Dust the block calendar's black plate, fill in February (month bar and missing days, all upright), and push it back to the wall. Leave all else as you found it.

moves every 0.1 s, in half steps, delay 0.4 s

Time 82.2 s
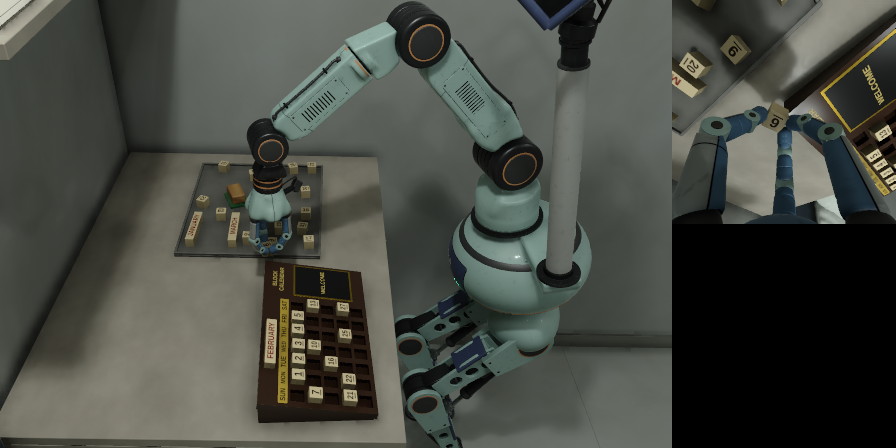C537 R474718515498600495535497406018t500470648i508506647m492506647e543607542

R540500425497520497500
R527502446497514497500
R518502466496508499500
R510502484
R501500496
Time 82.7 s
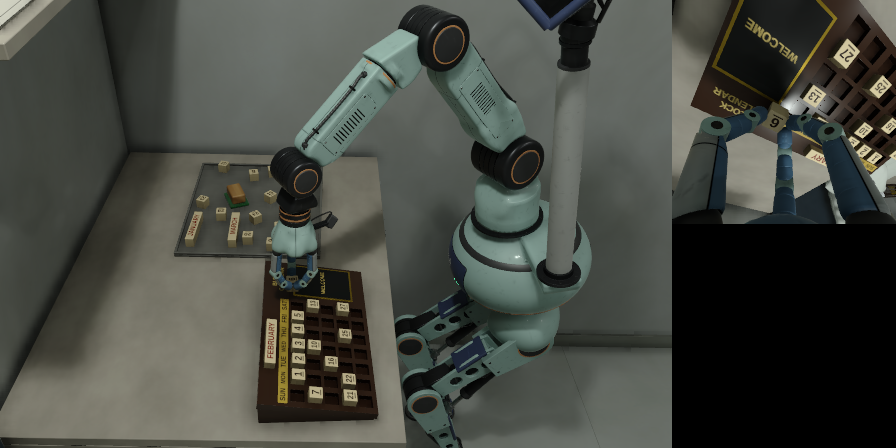C537 R488718488497600494511495401018t500470648i508506647m492506647e549605533

hold
hold
R497510501504502499500
R494518500508502501500
R494518498
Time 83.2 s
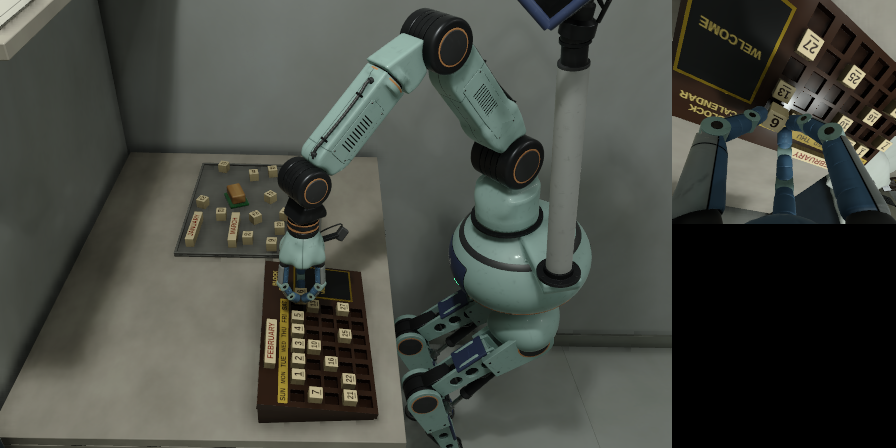C537 R491718481498600493506493400018t500470648i508506647m492506647e550606530

R496514499
R498510499
R497508501
R497504503
R496502505502500501500
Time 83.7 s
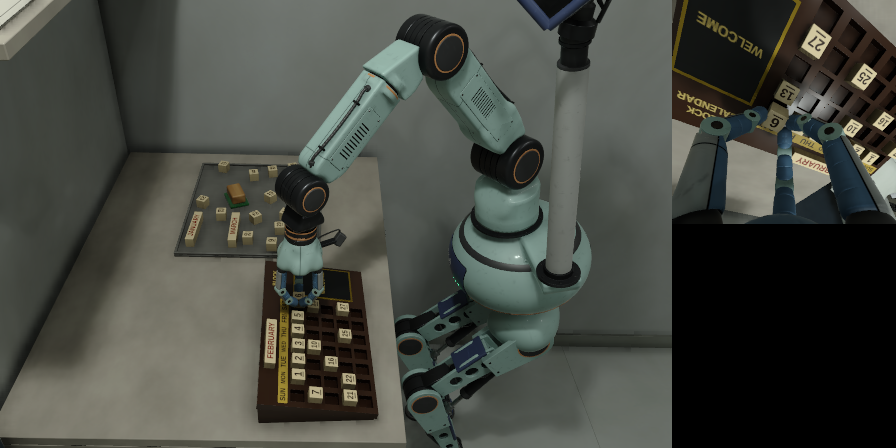C537 R490721481498600496505496400018t500470648i508506647m492506647e548608528

R497504501506500508500
R503506499509502516500
R508508496509502518500
R508508496507502517500
R503504497502500511500
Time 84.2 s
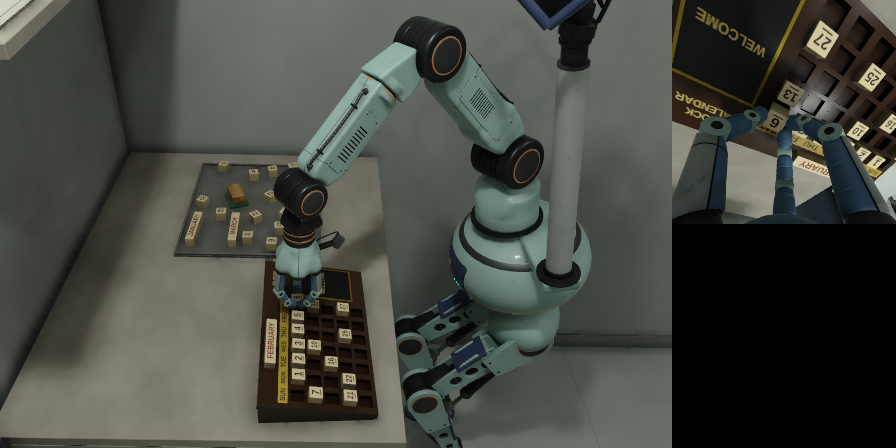C537 R489723482496600497505498400018t500470648i508506647m492506647e547608527

R500500500501500504500
hold
hold
Rt500497500i502501500m498501500
Rt500498499
